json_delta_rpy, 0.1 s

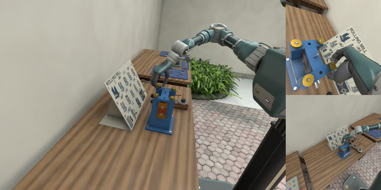R 509 -191 981, 0 0 -100, 85 52 0, 35, tips 15 22 124, 24 72 125, 6 71 125, -10 40 66, -21 39 60. Base. Camera 533 618 1362, 7 -87 -49, -99 -12 8

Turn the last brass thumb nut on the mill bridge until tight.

{"arm": {"grip": 0.29, "thumb": {"thumb_x": 0.3, "thumb_y": 6.0, "thumb_z": 0.0}, "index": {"index_x": 0.0, "index_y": -5.9, "index_z": 0.0}, "middle": {"middle_x": 0.0, "middle_y": -5.9, "middle_z": 0.0}}}
